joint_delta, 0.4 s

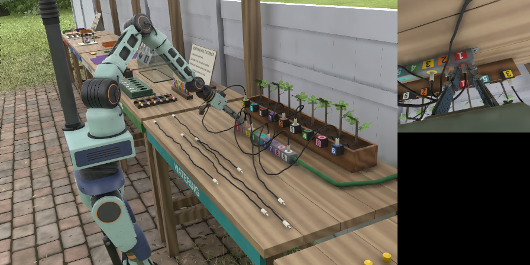R joints -47 54 -29 104 15 -13 22, 666 201 929, 71 -1 -71, 0 100 -1, 24. Torso joints 441. Base. Camera -160 -1485 1595, 32 87 -36, 92 -38 -9

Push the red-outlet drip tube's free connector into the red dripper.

R468444482562499503489500
